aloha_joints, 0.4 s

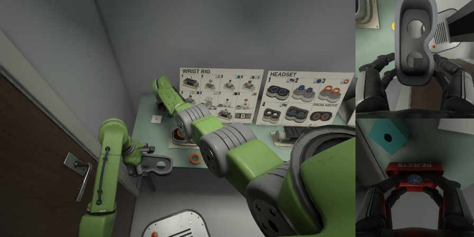R joints -8 57 -9 31 149 66 99, 759 -154 32, 40 -14 -91, 25 97 -4, 37, tips 19 -26 147, 18 26 147, -18 26 147, -18 -26 147. L joints -19 -40 82 67 63 -138 56, 381 46 119, -6 -17 -98, -94 33 0, 75, tips 19 45 146, 18 -46 146, -18 -42 146, -18 41 146. Torso joints 749. Base. Head -17 54. Camera 104 -22 785, 55 -17 -81, -30 -95 0
[-0.339, -0.696, 1.423, 1.168, 1.104, -2.414, 0.976, 0.59, 0.019, 0.045, 0.146, 0.018, -0.046, 0.146, -0.018, -0.042, 0.146, -0.018, 0.041, 0.146, -0.136, 0.986, -0.149, 0.537, 2.592, 1.160, 1.727, 0.29, 0.019, -0.026, 0.147, 0.018, 0.026, 0.147, -0.018, 0.026, 0.147, -0.018, -0.026, 0.147, 0.749, 0.000, 0.000, 0.000, -0.301, 0.948]

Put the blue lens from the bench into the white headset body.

[-0.339, -0.698, 1.424, 1.169, 1.105, -2.414, 0.976, 0.47, 0.018, 0.012, 0.139, 0.021, 0.005, 0.130, -0.015, 0.007, 0.128, -0.015, -0.010, 0.128, -0.143, 0.804, -0.009, 0.807, 2.519, 1.436, 1.583, 0.30, 0.019, -0.027, 0.146, 0.018, 0.026, 0.147, -0.018, 0.026, 0.147, -0.018, -0.027, 0.147, 0.749, 0.000, 0.000, 0.000, -0.301, 0.948]
